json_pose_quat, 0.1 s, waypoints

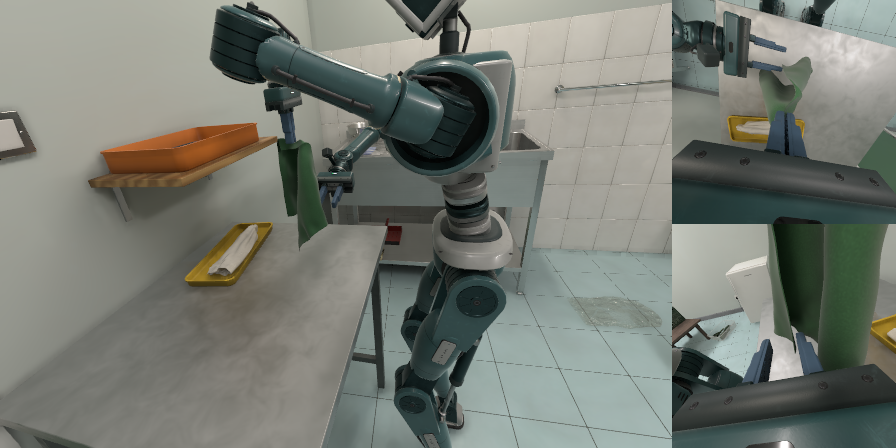R 337 -4 1013, 1 95 -31, 100 -1 1, 34. L 403 26 1201, 0 -1 -100, 2 100 -1, 2. Base. Camera 55 773 1330, 29 -86 -42, -96 -27 -10
{"right": {"position": [0.337, -0.004, 1.013], "rotation": [0.411, -0.573, -0.571, -0.421], "gripper": 0.034}, "left": {"position": [0.403, 0.026, 1.201], "rotation": [0.001, 0.008, 1.000, -0.006], "gripper": 0.002}, "base": [0.000, 0.000, 0.000]}

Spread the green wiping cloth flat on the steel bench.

{"right": {"position": [0.338, 0.012, 1.010], "rotation": [0.410, -0.574, -0.570, -0.421]}, "left": {"position": [0.404, 0.026, 1.201], "rotation": [0.001, 0.001, 1.000, -0.006], "gripper": 0.001}}
